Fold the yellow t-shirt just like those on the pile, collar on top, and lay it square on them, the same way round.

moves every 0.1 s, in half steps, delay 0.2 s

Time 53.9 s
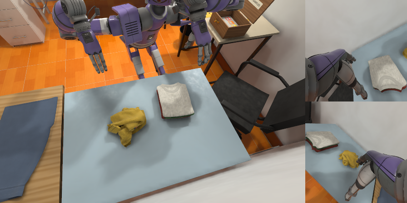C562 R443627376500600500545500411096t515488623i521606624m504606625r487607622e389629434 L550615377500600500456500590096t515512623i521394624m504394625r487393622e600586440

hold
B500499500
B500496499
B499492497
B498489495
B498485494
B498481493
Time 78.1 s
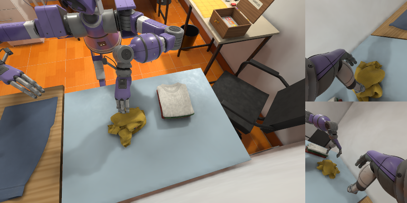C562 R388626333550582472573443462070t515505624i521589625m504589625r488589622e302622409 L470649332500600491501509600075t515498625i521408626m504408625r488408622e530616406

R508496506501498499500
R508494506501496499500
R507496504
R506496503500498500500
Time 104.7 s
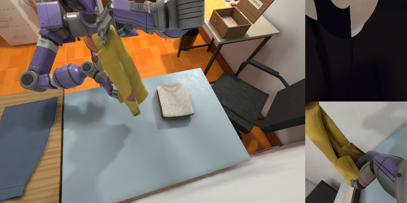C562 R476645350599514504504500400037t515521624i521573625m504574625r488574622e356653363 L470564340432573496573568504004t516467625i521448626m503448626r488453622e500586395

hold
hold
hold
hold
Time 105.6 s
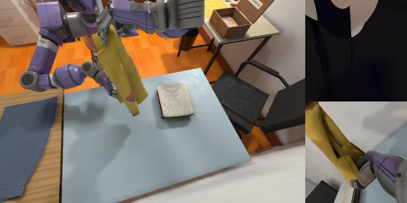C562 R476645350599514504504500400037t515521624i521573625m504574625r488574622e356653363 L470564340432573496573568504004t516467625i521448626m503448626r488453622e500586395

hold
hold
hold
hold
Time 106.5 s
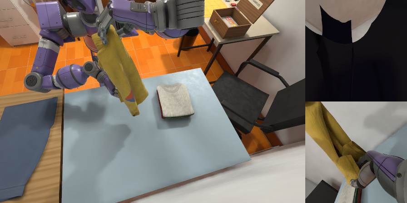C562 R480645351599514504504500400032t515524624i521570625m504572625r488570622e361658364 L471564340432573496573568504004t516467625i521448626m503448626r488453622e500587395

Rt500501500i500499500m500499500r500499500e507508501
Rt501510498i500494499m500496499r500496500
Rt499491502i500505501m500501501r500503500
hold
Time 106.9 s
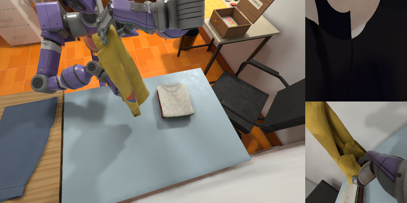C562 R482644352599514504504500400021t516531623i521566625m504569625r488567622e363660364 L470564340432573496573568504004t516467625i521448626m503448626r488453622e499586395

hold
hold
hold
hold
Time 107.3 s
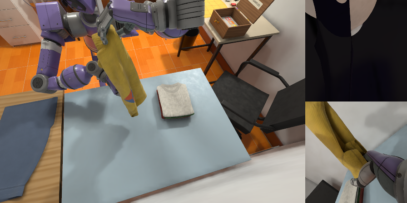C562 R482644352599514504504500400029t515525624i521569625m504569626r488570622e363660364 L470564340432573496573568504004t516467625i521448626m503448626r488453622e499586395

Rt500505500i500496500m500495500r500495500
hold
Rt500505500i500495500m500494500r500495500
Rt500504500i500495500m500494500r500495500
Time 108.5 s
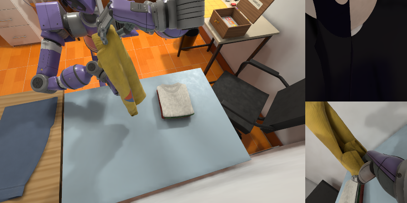C562 R482644352599514504504500400002t515537624i521555626m504552625r488554622e363660364 L470564340432573496573568504004t516467625i521448626m503448626r488453622e500586395

Rt500505500i500494499m500495500r500495500
Rt500507499i500494498r500496500
Rt500506499m500498499
Rt501511497i499493498m500496498
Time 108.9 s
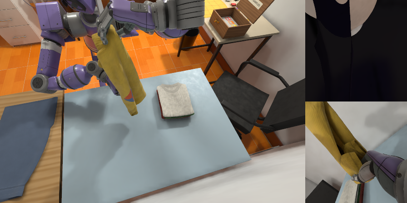C562 R482644352599514504504500400000t514536626i521551626m504549627r488548622e363660364 L470564340432573496573568504004t516467625i521448626m503448626r488453622e500586395

Rt502515495i499491497m501495497
hold
Ri499491497
hold
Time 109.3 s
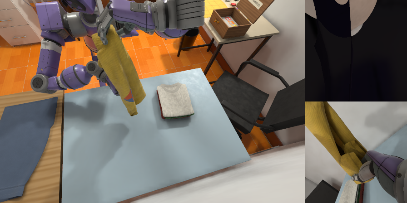C562 R482644352599514504504500400000t514537626i522550626m504549626r488547622e363660364 L470564340432573496573568504004t516467625i521448626m503448626r488453622e500586395

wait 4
R496494499493500504500 L501498499500494500500
R492486497489500508500 L501500504500486500500
R489478497481500513500 L504502510500480500500
R483474497476498515500 L503502511500474500500
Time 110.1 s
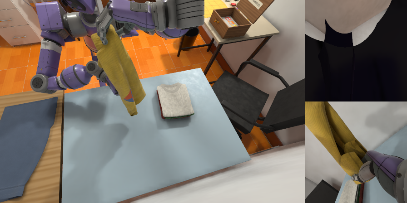C562 R481644351599516503504497400000t514537625i522550626m504549626r488547622e363658363 L470564340432573494573568506004t516467625i521448626m503448626r488453622e507592395

R477470494473498515500 L500502511500472500500
R475468494473498515500 L500504511500472500500
R473468493474500517500 L504504510501472499500
R472468491473500518500e470446493 L504506510500472500500
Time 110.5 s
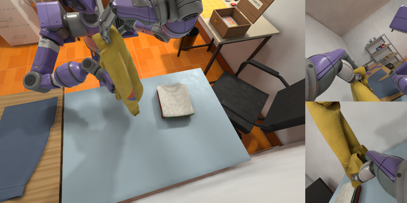C562 R477638350596527500506480402000t514537625i522550626m504549626r488547622e358650361 L471565342435574482571568520004t516467625i521448626m503448626r488453622e521602401

R472468491473498515500e469446497 L503506509499472499500
R469466488474498517500 L504506507500472500500
R466466488476500518500 L504504507500472500500
R463466488479500518500 L504506504501470499500
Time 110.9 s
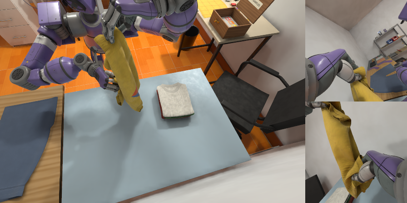C562 R471632348592538494510461408000t514537625i522550626m504549626r488547622e351638360 L472566343441574468565567535004t516467625i521448626m503448626r488453622e529605409

R462466484481500518500 L506506506501470499500e526494541
R459464478481500521500 L507506504501470499500
R456464476483500522500 L508508506501470499500
R452462471484502521500e454442525 L508510506501468499500
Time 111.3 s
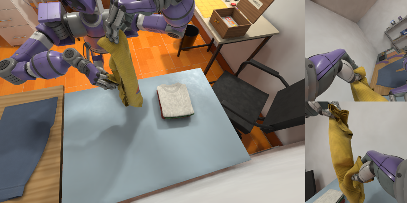C562 R463625345586549487517449416000t514537625i522550626m504549626r488547622e343627362 L473568344450575457556566549004t516467625i521448626m503448626r488453622e535605417

R449462466483502520500e456446529 L508510506500468500500
R448460464483500520500 L510510504501468499500
R449462466484500521500 L510512504501470499500
R451462464484502521500 L510514504501468499500
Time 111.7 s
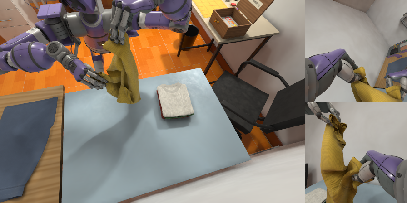C562 R452617338577560479524442423000t514537625i522550626m504548626r488547622e333616368 L476570344461575447543566562004t515467625i521448626m503448626r488453622e538603424

R452462463483502522500 L510514504501468499500
R454464464484502521500 L510512504501470499500
R457462464486502520500 L510514504503468497500
R461462463490502521500e488466520 L510514504504468499500
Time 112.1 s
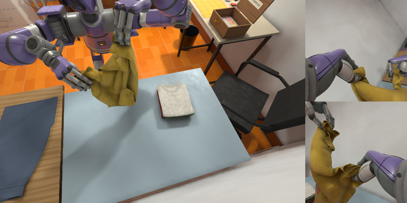C562 R441609330567568471534437430000t514537625i522550626m504548626r488547622e328609374 L478573345475576440528565571004t515467625i521449626m503448626r488453622e540601429

R464464463494502520500e497470514 L508516503504468499500e494492491
R464462463497502520500e503484503 L508518503504468499500e493494487
R465464461498502518500 L508520503506468500500
R468464461498502518500e513488493 L508522503506470500500e490492484
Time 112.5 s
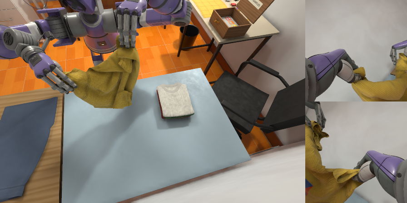C562 R432601322556575465542438433000t514537625i522550626m504548626r488547622e327604377 L481576346491578438511563577004t515467625i521449626m503448626r488453622e539599428

R468462459497502520500e519490487 L510522504504470499500e488498476
R468464459497504520500 L511522503504468499500
R469466457497504520500 L510524502506468500500
R471464459496502518500 L508524503504470499500
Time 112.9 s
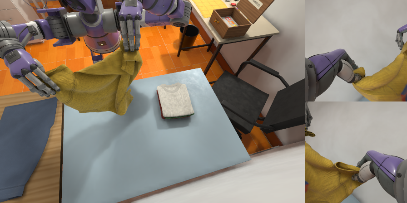C562 R424594313544582464549444433000t514537625i522550626m504548626r488547622e330601375 L484581346505580440493560580004t515467625i521449626m503448626r488453622e536598424

R478470466497502514500e528490483 L507520501504476499500
R483478474498502510500e523496486 L506514500504482499500
R492492486499502507500e513496493 L504508501
hold
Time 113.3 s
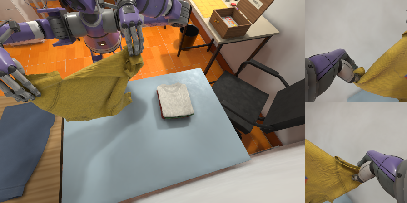C562 R419587305534586462554449433000t514537625i522550626m504548626r488547622e336598372 L486586347517582445477558578004t515467625i521449626m503448626r488453622e533596420

L500498503500500500500
hold
R499500499 L500500500
hold
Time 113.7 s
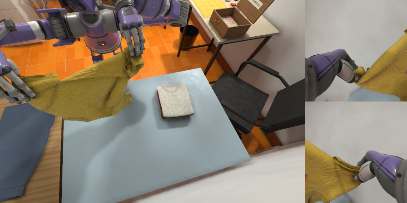C562 R418586304531587461555450433000t514537625i522550626m504548626r488547622e336598372 L486587347518582446475558578004t515467625i521449626m503448626r488453622e533596420

hold
hold
hold
hold
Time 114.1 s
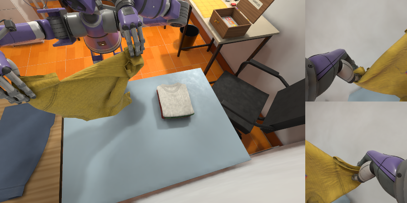C562 R418586304531587461555450433000t514537625i522550626m504548626r488547622e336598372 L486587347518582446475558578004t515467625i521449626m503448626r488453622e533596420

hold
hold
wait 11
R499502499e497500500 L501502499e501496504
Re496496501 Le503492506
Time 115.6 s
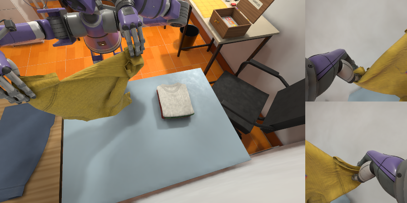C562 R418586304531587461555450433000t514537625i522550626m504548626r488547622e336598372 L486587347519582446475558578004t515467625i521449626m503448626r488453622e533596420

Re493492504 Le506490506
Re490488504 Le506488506
R499504499e489486506 Le507486507
Re489484506 Le507484510
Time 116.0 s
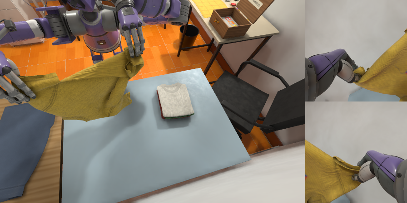C562 R418586303531586461555450433000t514537625i522550626m504548626r488547622e335596372 L486587347519582445475558578004t515467625i521449626m503448626r488453622e534593421

Re489480506 Le507482510
Re487478507 Le508480509
Re487478507 Le507478510
Re490480507 Le507480510
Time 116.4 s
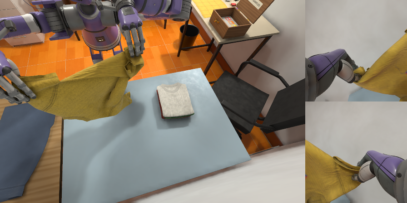C562 R418586303531586461555450433000t514537625i522550626m504548626r488547622e333591374 L486586347518582445475558578004t515467625i521449626m503448626r488453622e535589423

Re490478507 Le506480509
R500502500e490478507 Le504482507
Re491482506 L501502501e504484507
Re494486506 L501502501e503486506
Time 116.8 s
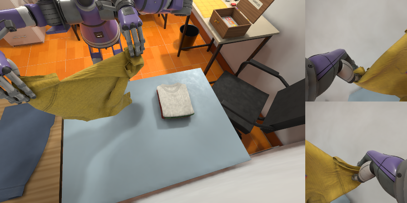C562 R418586303531586461555450433000t514537625i522550626m504548626r488547622e331586375 L486587347518582445475558578004t515467625i521449626m503448626r488453622e536584425

R499500499e496488504 L501500501e503488506
Re497494503 Le501492504
R499500501 L500500500
hold
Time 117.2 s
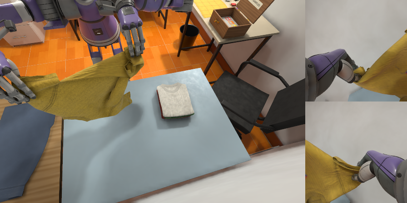C562 R418586303531586461555450433000t514537625i522550626m504548626r488547622e330584376 L486586347518582445475558578004t515467625i521449626m503448626r488453622e537582426

hold
hold
hold
hold
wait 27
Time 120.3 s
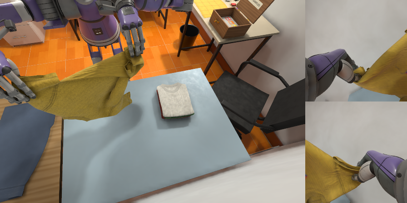C562 R418586304531587461555450433000t514537625i522550626m504548626r488547622e330584376 L486587347518582446475557578004t515467625i521449626m503448626r488453622e537582425

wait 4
R507500479499500499500 L509502480
R516502456497502497500 L517502458499502499500
R525506434496502496500 L528504434
R529508421496502496500 L535506421497502500500
R529510418494502494500e557502469 L536510417496504499500e499514487
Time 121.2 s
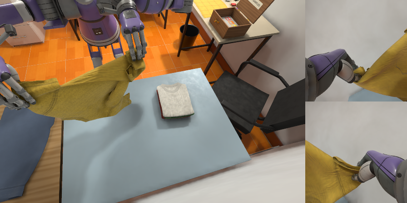C562 R421586295533585459554448434000t514537625i522550626m504548626r488547622e335584372 L489587339518581445476558578004t515467625i521449626m503448626r488453622e536584423

R528512422494502494500 L533514423496504499500
R525512428493504496500 L532514430496504499500
R523516435493504496500 L529518435496502499500
R520520441493502496500 L526520441496502499500
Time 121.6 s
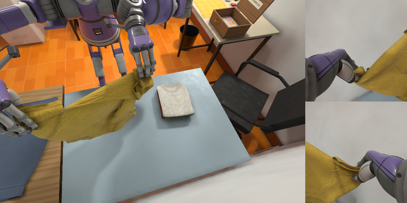C562 R427589279535583456551444435000t514537625i522550626m504548626r488547622e348586365 L496589322517580443477560577004t515467625i521449626m503448626r488453622e535587420

R517522449492502494500 L522520451496504499500
R515522458492502494500 L519522459496504499500
R510524468493504496500 L516526468496504499500e499512496
R506526477494504494500 L512528477494504500500
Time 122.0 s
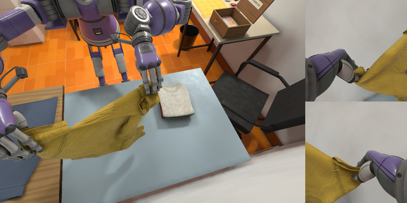C562 R432593267537579452548439437000t514537625i522550626m504548626r488547622e357590362 L500593311517578440479562576004t515467625i521449626m503448626r488453622e533591416

R503530486496502496500 L509528486
R500536492e497514500 L507536493
R500546497499500499500e492516500 L504546499499502499500
R497558500499500499500e487528501 L503562500
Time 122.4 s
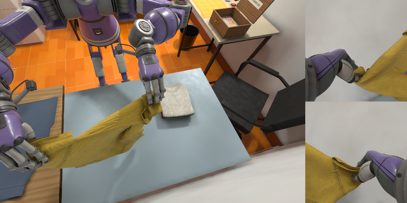C562 R433600264538577449546436438000t514537625i522550626m504548626r488547622e359593361 L502600307516577438480564574004t515467625i521449626m503448626r488453622e533594416

R497568500e489532500 L503568500
R499564501 L501566501500500500500
R496562504 L501564504
R493552510500498500500 L500554508503500500500
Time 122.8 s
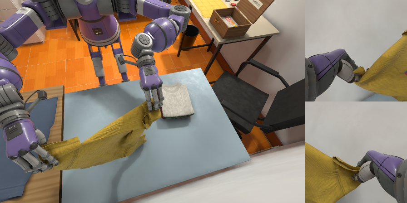C562 R433614263539577448545436438000t514537625i522550626m504548626r488547622e357600361 L502613307516577438481564574004t515467625i521449626m503448626r488453622e534601416

R491552514 L497552514e503516506
R488552520501498501500 L493554521504500501500e506516511
R486550525 L490552524e506518511
R483548531501498501500 L487550530504500499500
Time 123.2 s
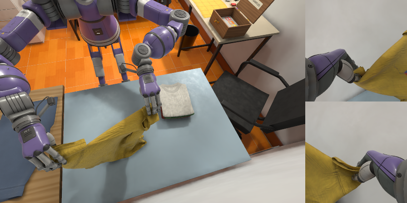C562 R432625266539577449546436439000t514537625i522550626m504548626r488547622e353606362 L500625310515578439480563575004t515467625i521449626m503448626r488453622e535605418

R478550535 L483550537506500500500
R477544542503498500500 L481546541
R475546546503498500500 L478546546503500500500
R473542549 L477544551503500500500
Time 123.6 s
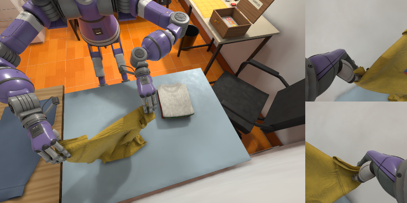C562 R428635274539578450547437439000t514537625i522550626m504548626r488547622e345614366 L497635317515579441480561577004t515467625i521449626m503448626r488453622e536610420

R470542555501498501500 L474542553506500500500
R467538558501496501500 L473538555e507512516
R468536559 L471538559504502501500e506508514
R473526552 L474528551e504512513
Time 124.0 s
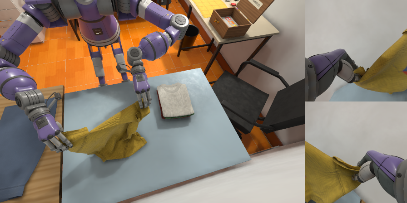C562 R422644285539578452549438439000t514537625i522550626m504548626r488547622e336622373 L491644329515581443480559578004t515467625i521449626m503448626r488453622e537614424

R480518539 L483520537503500500500e501512507
R488508520 L491510520
hold
hold
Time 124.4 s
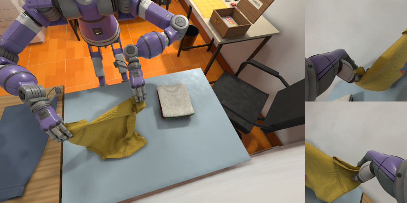C562 R418649293540578452549438439000t514537625i522550626m504548626r488547622e329626379 L487648337514582444480558579004t515467625i521449626m503448626r488453622e538616425

hold
hold
R494508508501498501500 L497508506503500500500
R490518518 L493518515
R486530528501498501500 L487530527506500500500
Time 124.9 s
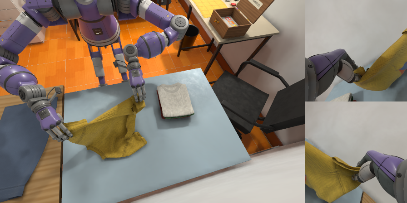C562 R418649293540578452549438439000t514537625i522550626m504548626r488547622e329626379 L487649337514582444480558579004t515467625i521449626m503448626r488453622e538616425

R481538535503498503500 L486536534507500501500
R480542537503498503500 L483540537507502501500
R480544537503498503500 L483540537507500501500
R481544538503498503500 L483542537507500501500e497516503
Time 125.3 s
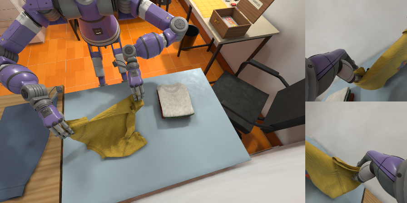C562 R415656300539580454551440439000t514537625i522550626m504548626r488547622e325629384 L484655343514584447479554581004t515467625i521449626m503448626r488453622e538620427

R481542538503498503500 L483542537507500501500e497514503
R478542538503498503500 L484542538507500501500e496518504
R481542538504498501500 L483542537507500501500e496522504
R480544539506498503500 L481542538507500501500e497524506
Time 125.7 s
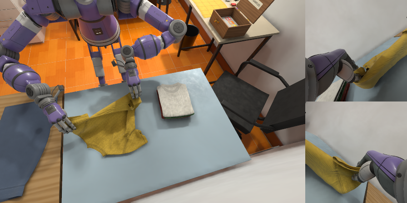C562 R411666307538581456553442438000t514537625i522550626m504548626r488547622e321632390 L480664351512587452478550584004t516467625i521449626m503448626r488453622e537624427

R480544539 L481540538507502501500e494522506
R481544538503498503500 L481542538507502501500e493522504
R483542537503498503500 L483540537507500501500
R484532530503498503500 L487532530506500500500
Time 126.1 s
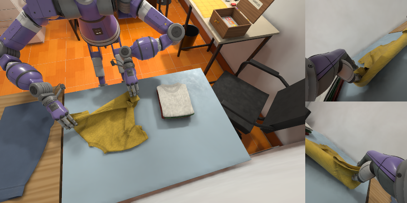C562 R407676316537583459555445437000t514537625i522550626m504548626r488547622e317635397 L476673359511589456478546586004t516467625i521449626m503448626r488453622e535629428

R487524521 L490524521
R491512511 L494514511503500500500
hold
R500498500
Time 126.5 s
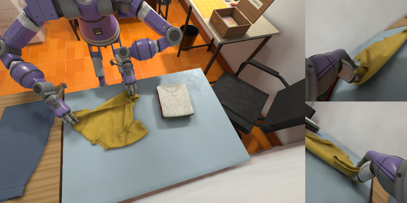C562 R404682322536585461557447437000t514537625i522550626m504548626r488547622e316637401 L473680365511590458478543587004t516467625i521449626m503448626r488453622e534633429

hold
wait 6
Rt501513496i499493497m500497498r499501500 Lt500487496i500508497m501503498r500499500
Rt501506497i499500499m500503499r499506500 Lt500493498i500500499m501497499r499493500
Rt501498499i499510501m500510500r500510500 Lt499499499i500491500m501491500r500490500
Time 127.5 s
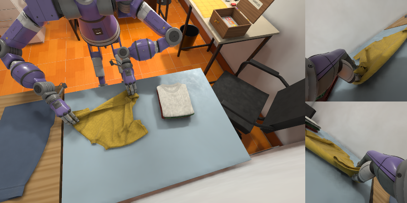C562 R404683322536585461557447437000t514537625i522551626m504549626r488547622e316637401 L473680365511590459477543588004t516467625i521449626m503448626r488453622e534633428

Rt500495500i499512501m500512500r500514501 Lt499502500i499489500m500490500r500485501
Rt500494500i500509499m500510500r500508500 Lt499503500i499491499m500492500r501491500
Rt500496500i500503499m500504500r500504499 L500500500t499503500i500493499m500496500r500494500
Rr500501499 Li500498500m500499500
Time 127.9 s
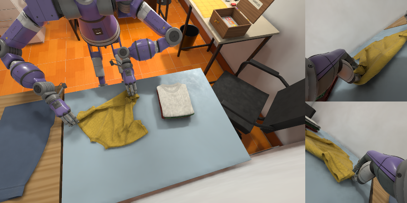C562 R404682322536585461557447437012t515534625i521562626m504560626r487561622e316637401 L473680365511591459477542588015t515468625i521438626m504438625r488439622e534633429

Ri500499500 Lt499502499i500501500
Rt500495500i500504500m500505500r500506500 Lt499507499i500497500m500496500r500495500
Rt500494500i500506500m500506500r500507500 Lt499511499i500493500m500492500r500491500
Lt500511500
